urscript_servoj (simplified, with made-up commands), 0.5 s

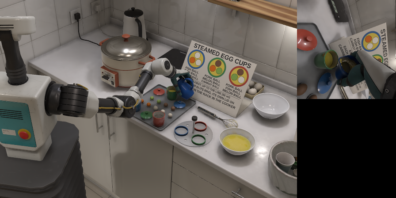R joints 47 21 51 -14 -60 -1, 622 -539 78, -10 -47 -88, 96 -27 4, 64, tips 18 5 126, 22 82 126, 4 85 126, -13 79 122, -27 88 110. Torso joints 407. Base. Camera -1059 -636 1236, 80 13 -59, 17 -99 0
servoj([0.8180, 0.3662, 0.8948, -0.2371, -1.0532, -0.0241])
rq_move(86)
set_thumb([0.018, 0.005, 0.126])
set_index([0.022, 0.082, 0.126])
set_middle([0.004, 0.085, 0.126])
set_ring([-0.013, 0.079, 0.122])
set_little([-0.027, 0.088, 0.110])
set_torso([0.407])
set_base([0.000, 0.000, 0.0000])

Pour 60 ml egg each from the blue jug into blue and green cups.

servoj([0.6605, 0.4278, 1.2779, -0.1564, -1.2988, -0.0357])
rq_move(126)
set_thumb([0.017, 0.044, 0.120])
set_index([0.021, 0.059, 0.122])
set_middle([0.004, 0.071, 0.123])
set_ring([-0.012, 0.074, 0.121])
set_base([0.000, 0.000, 0.0002])
